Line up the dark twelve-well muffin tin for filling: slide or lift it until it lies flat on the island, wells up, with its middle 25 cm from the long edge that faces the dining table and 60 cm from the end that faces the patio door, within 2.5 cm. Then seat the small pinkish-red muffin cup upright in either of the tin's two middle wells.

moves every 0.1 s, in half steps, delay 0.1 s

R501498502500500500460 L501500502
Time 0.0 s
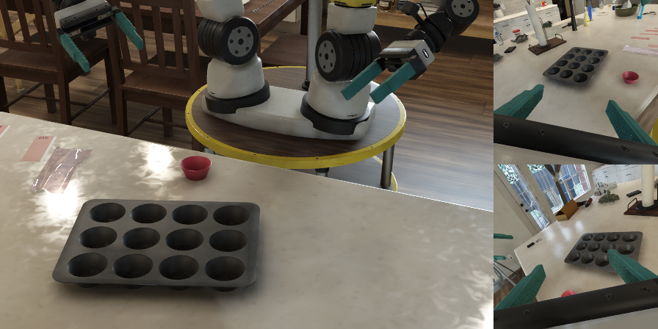C529 R433636607556536426418518446110e460565695 L554649585424546454467534588110e571561674

R507504489501502502460
R514514470505506504460
R523524449510510505500
R530532430515516509460
R535538420516518511474
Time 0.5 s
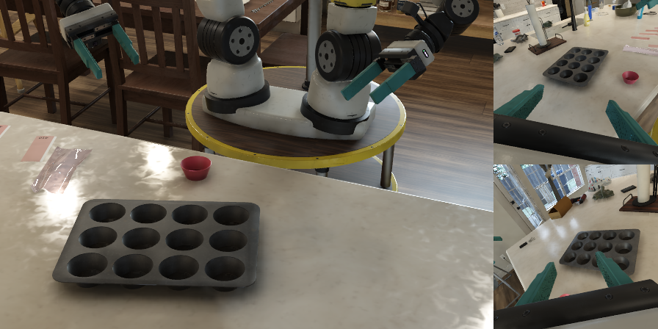C529 R437640598551543425414518452064e461565694 L554649585424547454467534588110e571561674

R536540417516520511500
R534542418519520512500
R533544419519520512500
R533546419517520513500
R534548421517520513500
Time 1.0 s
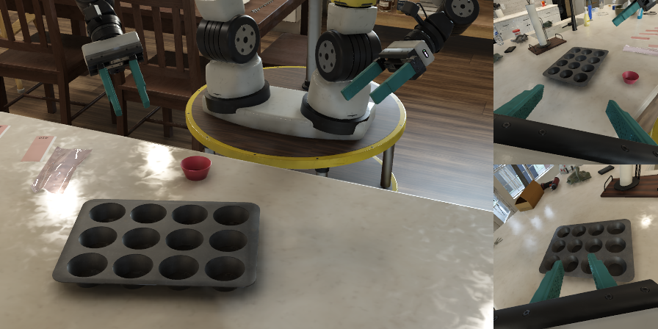C529 R446653574533560427406515471044e463565689 L554650585424547454467534588110e571561674

R535550423517522513500
R533554424517522513500
R531556427518520510500
R529556428516518511500
R528558434515518512500
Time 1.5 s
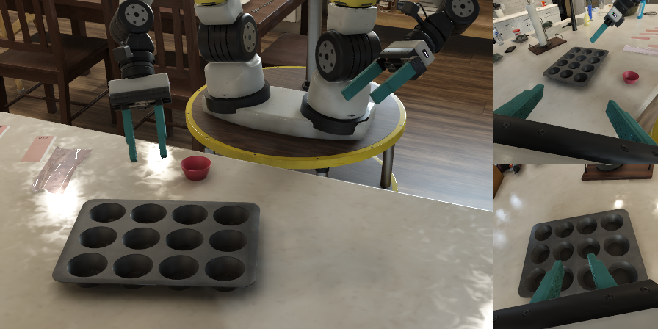C529 R455668553513574434401509491044e462568672 L554650585424547454467534588110e571561674

R526560439515518512500
R523552449513516511500
R515542463510512508500
R508526479505508504500
R503510493
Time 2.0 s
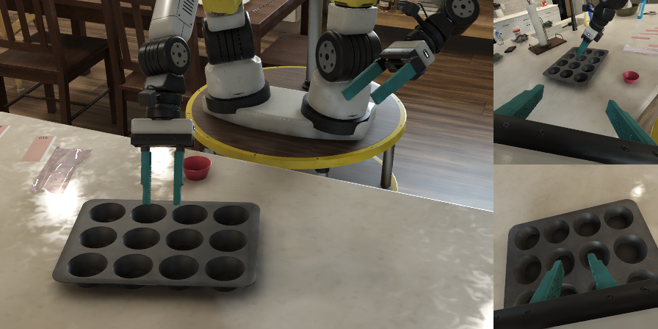C529 R461682538498582443400501504044e478575648 L555650585424546454467534588110e571561674

hold
hold
L499498503
hold
hold
R498498504
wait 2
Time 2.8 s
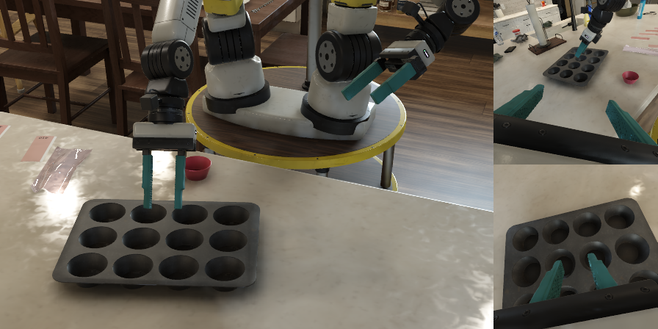C529 R461683538497582443400500505044e480575646 L555649585424546454467534588110e571561674

hold
R499520494500500500497
R500544484
R499556479
R499558479
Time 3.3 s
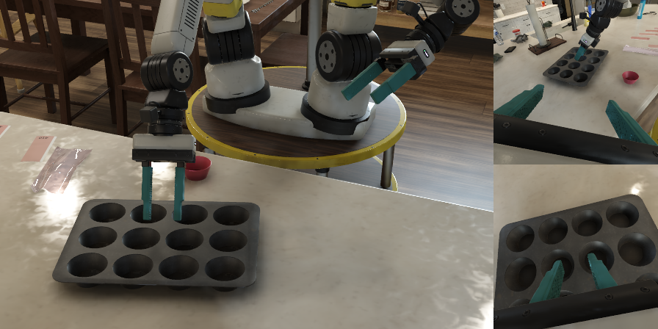C529 R461690535497583444400500505041e479578642 L555649585424546454467534588110e571561674

R500548481500500500497
R500532488
R500516496498500501497
hold
R499498503500500500497
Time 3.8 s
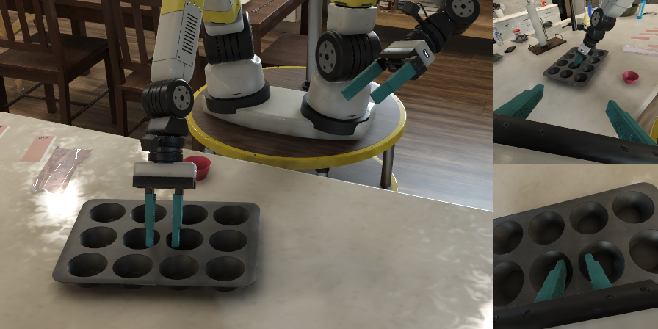C529 R461700531497582444400500505035e476585634 L555649585424546454467534588110e571561674

hold
R501500502500500500497
hold
hold
R523500503
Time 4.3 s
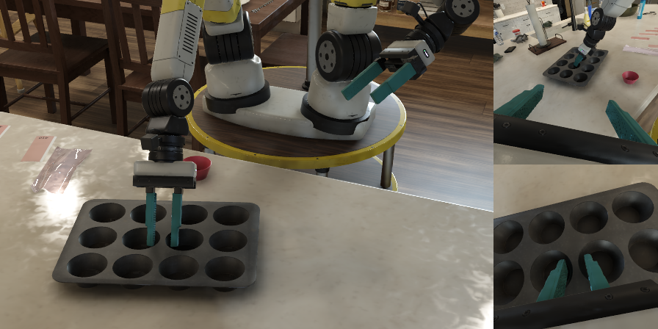C529 R461699531497583444400500505032e477585634 L555649585424546454467534588110e571561674

R546500507
R575502508502500499497
R589502511
R600502514
R603504515
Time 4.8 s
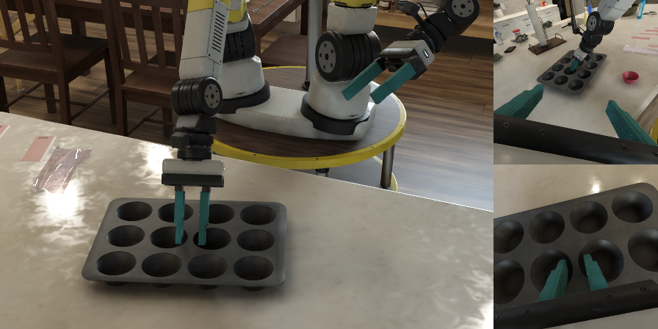C529 R473699532496582444400499507030e487583635 L554649585424547454467534588110e571561674

R604504516500498500500
R605504515
R604504513e590510513
R605504515e595514517
R605504515e597520520
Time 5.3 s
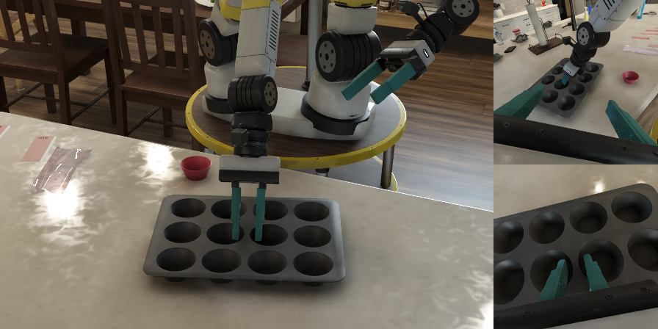C529 R502699535495582443400499507030e510583638 L555649585424547454467534588110e571561674

R604504513e595524521
R600504514e590528525
R592504512e584530526
R575504511e562528521
R557504509502496496510e544522515
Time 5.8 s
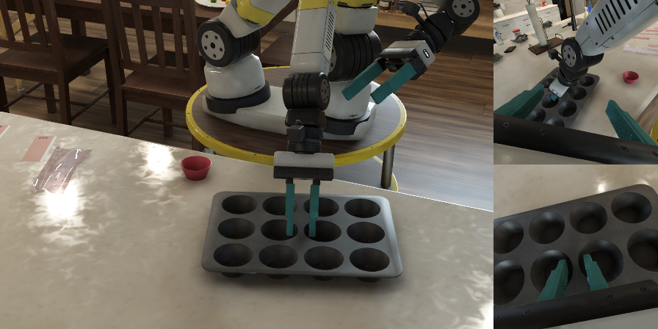C529 R526699538495582443400498507030e537590646 L555649585424546454467534588110e571561674

R535504507e521512504
Re502504496
hold
hold
hold
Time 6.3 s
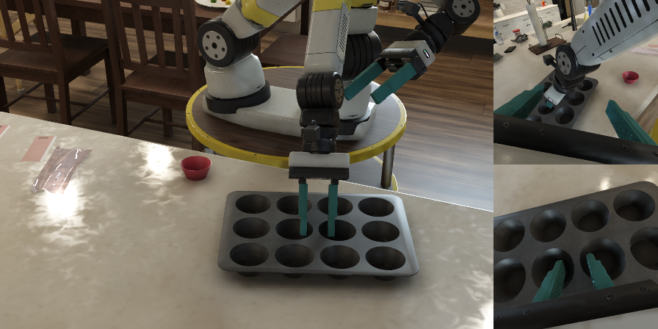C529 R532700539496582444400500506040e543593649 L555650585424546454467534588110e571561674

R499498503
hold
L499498503
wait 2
R498474504
R497448507
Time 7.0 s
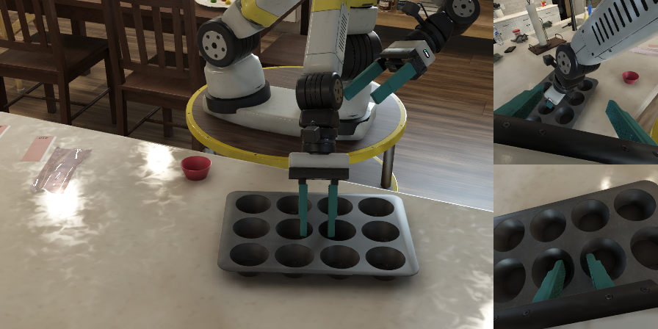C529 R532699539497583444400500505040e543592649 L555649585424546454467534588110e571561674

R494426513500498500500
R486416523500496500500e480462540
R468424540501490502500e456446543
R453442557503484501474e436438544
R440466567503482501500
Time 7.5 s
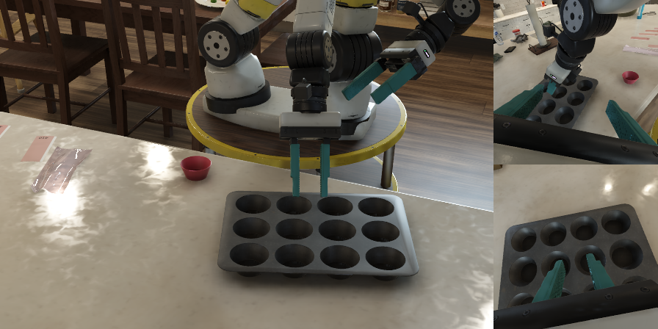C529 R527679546500583444400500499040e538583659 L555649585424546454467534588110e571561674

R434488573503482501500
R431498575503484501500
R431500575503484501500
R431500575503482501500
R429498576503482501500
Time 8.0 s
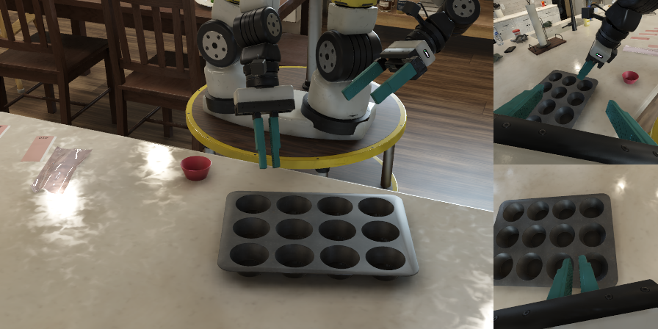C529 R509677565509584446402499482014e511567671 L555649585424546454467534588110e571561674

R432498577503482501500
R432500577503482501500
R431502575504482500500
R431504575504484500500
R431510575503484501500
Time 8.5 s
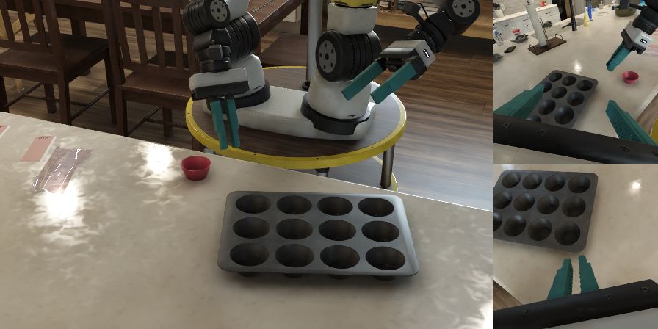C529 R490677586518585450406500465014e484561685 L555649585424546454467534588110e571561674

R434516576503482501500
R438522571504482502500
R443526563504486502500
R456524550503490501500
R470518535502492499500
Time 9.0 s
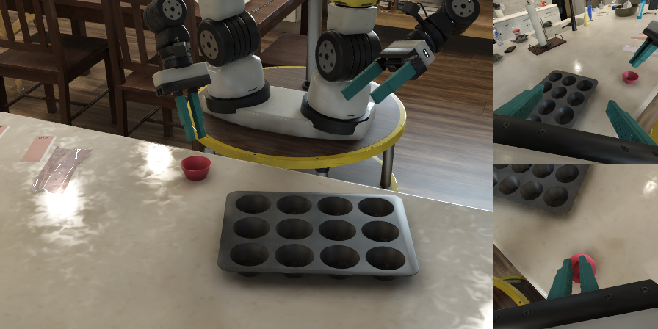C529 R472683605525586455413500451014e470562697 L554649585424546454467534588110e571561674

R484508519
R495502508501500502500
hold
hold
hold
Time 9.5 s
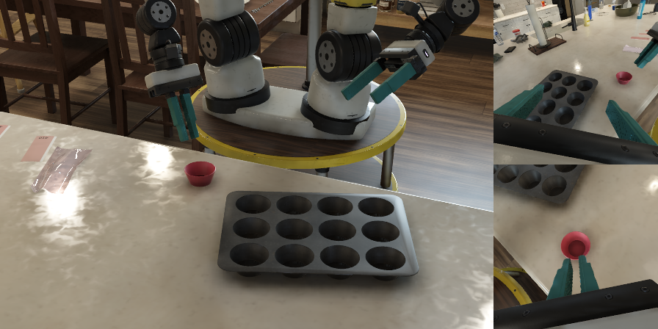C529 R469685609526586456414500449014e469563697 L554649585424546454467534588110e571561674

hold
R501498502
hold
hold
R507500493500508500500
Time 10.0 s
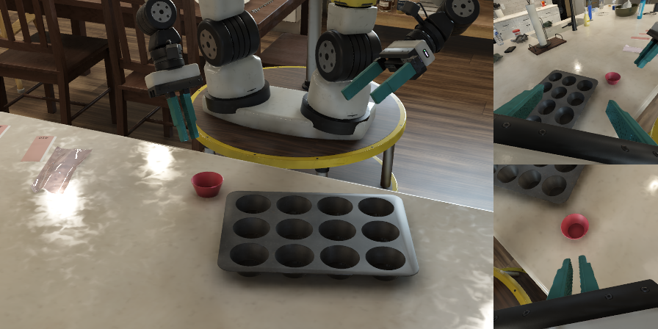C529 R469685609526586456414500449014e469563697 L555649585424547454467534588110e571561674

R515500482498518501500
R518502475497526499500
R522502470497530499500
R522502468497534499500
R521500466497536499500
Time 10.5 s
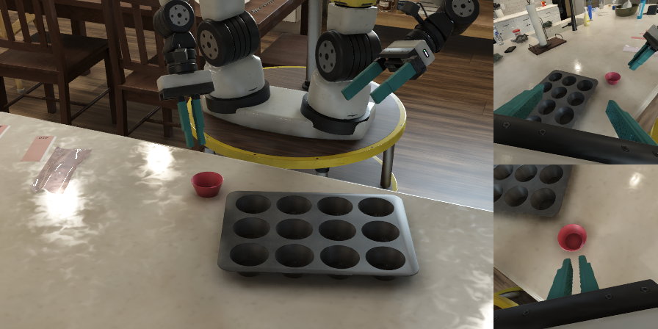C529 R473685603517586452406500466014e472562694 L555649585424547454467534588110e571561674

R521502466497536499500
R521504466497534499500
R516510472497530499500
R510516478498526501500
R503522482498522501500e494506459
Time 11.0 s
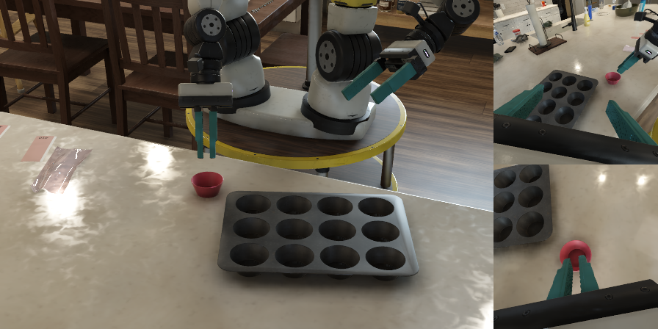C529 R479688592499585447400500501014e481562685 L555649585424546454467534588110e571561674

R502526485497512499500
R499528487497506499500
R501530486
R502530487
R502528487
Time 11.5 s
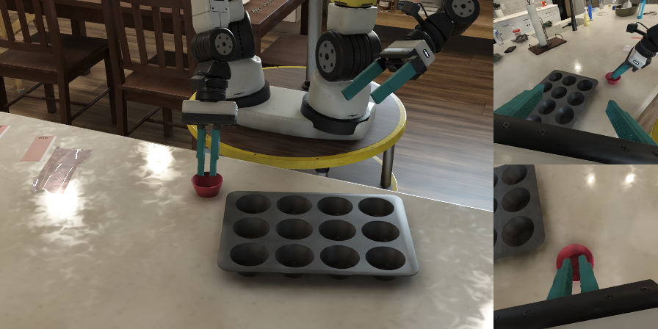C529 R479696587495584446400500509014e477564673 L555649585424546454467534588110e571561674

R501522490499500498510
R500512496
R500502500500500500500
hold
hold
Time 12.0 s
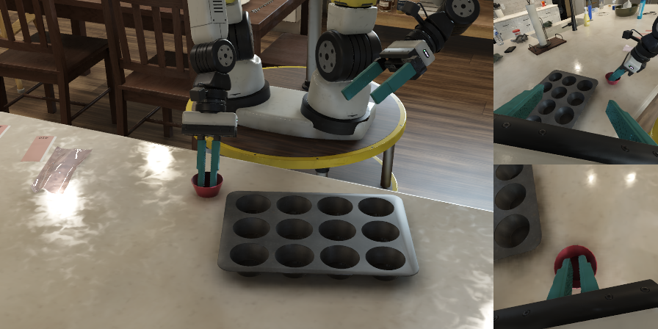C529 R479700585495584446400500509014e474567666 L555649585424546454467534588110e571561674

R499498503
hold
hold
hold
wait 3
R502476499
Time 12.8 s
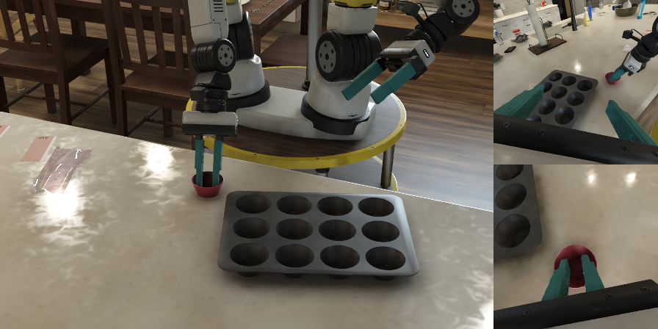C529 R479700585495584446400500509023e475567666 L555649585424546454467534588110e571561674

R505456497
R510460496500498500500
R511474495
R510480494500498500500
R510480494
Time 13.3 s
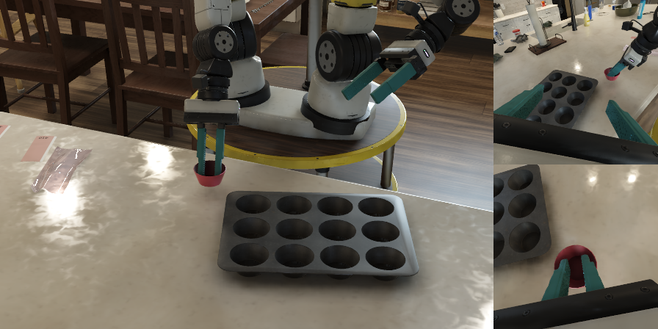C529 R481692584496584446400500508023e481564673 L555649585424547454467534588110e571561674

R510482494500498500500
R512478493500496500500
R512476493e566500509
R520476487498496501500e569504505
R546476467498492501500e575510492
